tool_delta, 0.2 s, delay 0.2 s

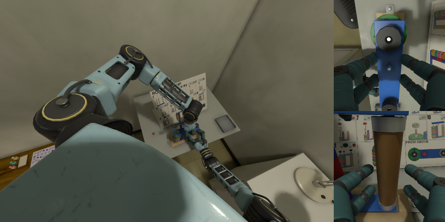R 177 716 280, -34 14 93, 94 0 35, 45, tips 19 -31 131, 19 30 131, -19 31 131, -19 -31 131. L 110 622 256, 0 100 1, -33 -1 94, 29, tips 18 22 130, 19 -23 130, -19 -23 131, -19 23 130. Base. Head 39 58. Camera 787, 0 85 53, 100 0 0

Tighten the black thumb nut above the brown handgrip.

R500500500500500500501t500501499i500501500m500500499r500500499 L500503499502500500485t500473487i501542475m501542473r501458474 B500500500 E499500
